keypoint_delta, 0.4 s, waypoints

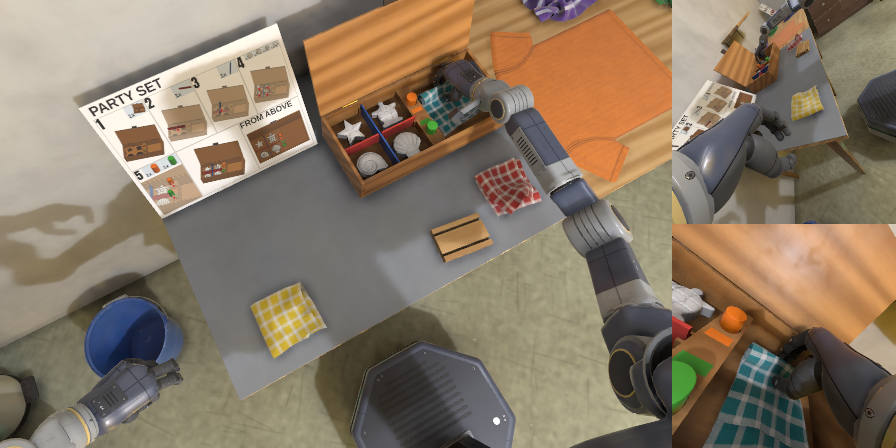R 260 909 666, -15 94 30, -42 -34 84, 22, tips 15 28 125, 23 66 125, 6 66 125, -10 40 65, -22 39 57. L -310 773 -36, 9 99 10, -69 13 -71, 29, tips 14 -25 124, 24 -69 125, 7 -69 125, -10 -40 66, -21 -39 59. Base. Camera 946, -1 95 32, 100 1 0

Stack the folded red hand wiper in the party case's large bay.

R500495499501502497497499504t500499500i500501500m500501500r500500501l500500502 L500500500497500497503499503t500500500i500500500m500501500r500500500l500500500 B500500500
